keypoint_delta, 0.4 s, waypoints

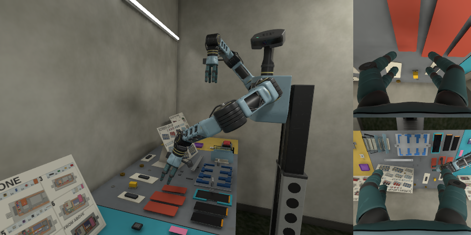R 198 -54 1119, 0 100 0, -31 0 -95, 112, tips 19 -66 131, 19 66 131, -19 66 131, -19 -66 131. L -36 442 919, -36 93 9, -25 0 -97, 61, tips 19 39 131, 19 -38 131, -19 -39 131, -19 39 131. Base. Camera 521, 0 15 99, 100 -2 0

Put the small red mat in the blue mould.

R497501500500500500500500500 L498501500500500495502500504t500500500i500500500m500499500r500501500 B426484500
